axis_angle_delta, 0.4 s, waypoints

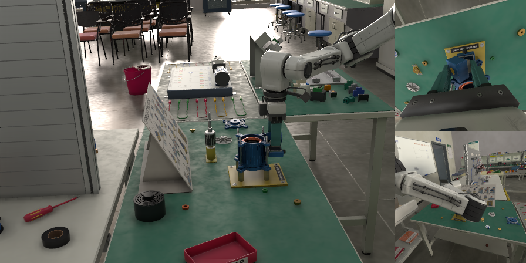R 684 -143 857, 1 -4 -100, 2 100 -3, 47. Base. Camera 916 1111 1369, 0 -93 -36, -100 2 -5

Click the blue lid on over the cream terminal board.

position: 0.0 1.4 -0.8; rotation: 0.97 0.01 0.24 3.4; gripper: 4.0
base: 0.0 0.0 0.0
